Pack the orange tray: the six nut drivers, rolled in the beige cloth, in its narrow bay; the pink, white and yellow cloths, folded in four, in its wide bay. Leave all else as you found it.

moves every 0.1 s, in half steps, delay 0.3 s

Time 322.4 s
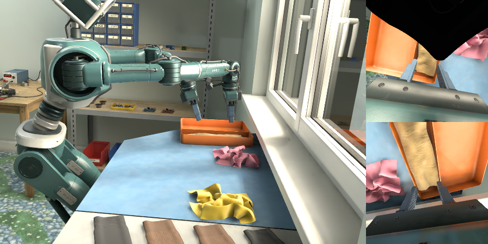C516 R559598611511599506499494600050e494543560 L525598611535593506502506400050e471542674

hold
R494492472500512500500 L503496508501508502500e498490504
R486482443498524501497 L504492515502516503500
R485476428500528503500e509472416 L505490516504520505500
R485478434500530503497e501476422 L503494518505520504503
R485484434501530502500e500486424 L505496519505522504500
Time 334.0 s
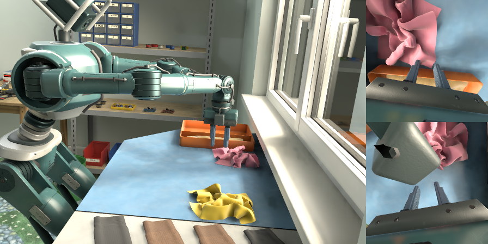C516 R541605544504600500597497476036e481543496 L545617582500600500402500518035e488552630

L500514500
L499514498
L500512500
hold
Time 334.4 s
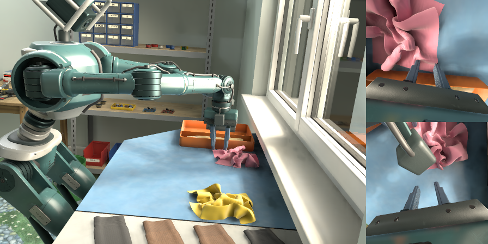C516 R541605544504600500597497476036e481543496 L546621582500600500402500519035e488555628

hold
hold
L500500500500502500494
L497500500500502500490
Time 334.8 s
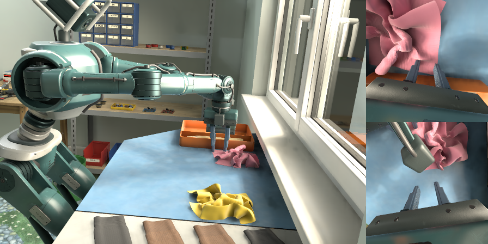C516 R541605544504600500597497476036e481543496 L546624582500600500402500519035e488556628

L497502500500500500500
L498500501500500500495
L498500501
L497502500500500500496
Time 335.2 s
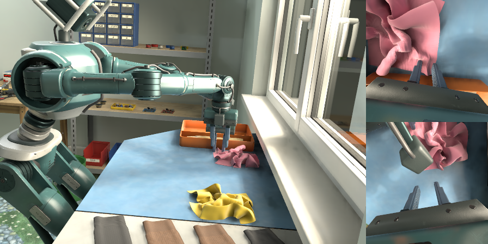C516 R541605544504600500597497476036e481543496 L546624582500600500402500520025e488556628

L497502500
L496500501500500500495
hold
L498500501500500500497
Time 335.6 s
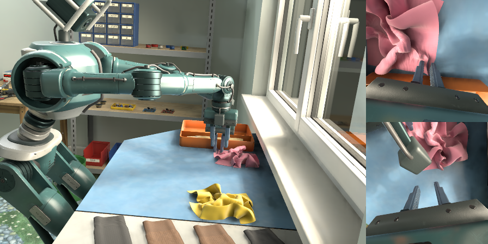C516 R541605544504600500597497476036e481543496 L545624582500600500402500520016e488556629

L498500501
L498500501500500500495
L498502501
L498502501
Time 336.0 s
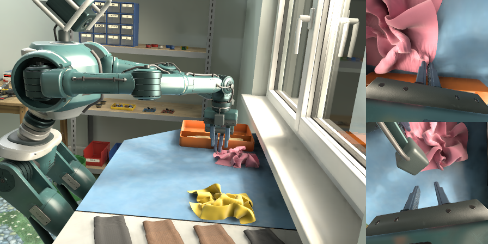C516 R541605544504600500597497476036e481543496 L545624582500600500402500520006e488556629

hold
hold
R501506504500502500500 L498480501
R503510508498504501500 L498460504
R503512510500504503500 L500454507
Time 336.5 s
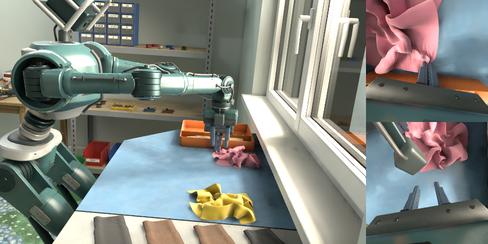C516 R541605544504600500597497476036e481543496 L544624583500600500402500520002e488556630

R504514512 L500462510
R505516514501504502500 L500468513500498500500
R505516514501504502500 L499476518500496500500
R504516512500504503500 L500480523500494500500
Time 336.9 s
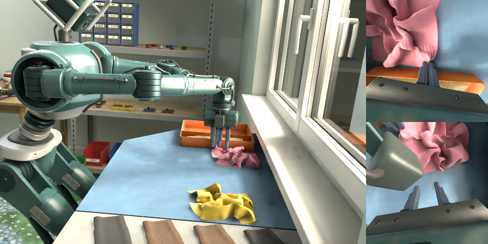C516 R542606545503600500596497473036e481545499 L544617584500600500402500520002e488553632

R504514512500504503500 L499482526500492500500
R504512512500504500500 L497484530500490500500
R504510509500504500500 L497488530500490500500e494486525
R502508503 L499494518
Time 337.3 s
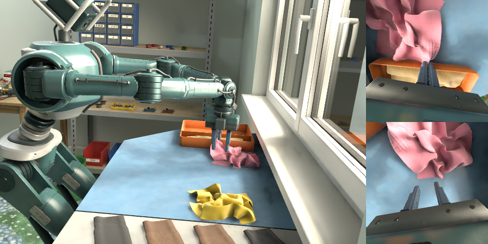C516 R543610548501600500596499471036e481547504 L544612587500600500401500517002e487550636

hold
R500500500
hold
hold
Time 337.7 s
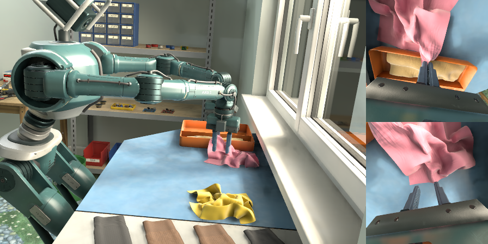C516 R543612550500600500595500468036e481549508 L544609593500600500401500511002e486548640

hold
hold
hold
hold
hold
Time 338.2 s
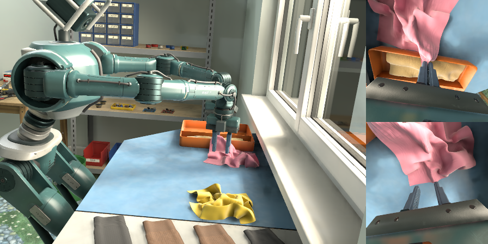C516 R543612550500600500595500468036e481549508 L544609593500600500401500511002e486548640

hold
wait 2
R485514507
R470526513
R467530513500502500500
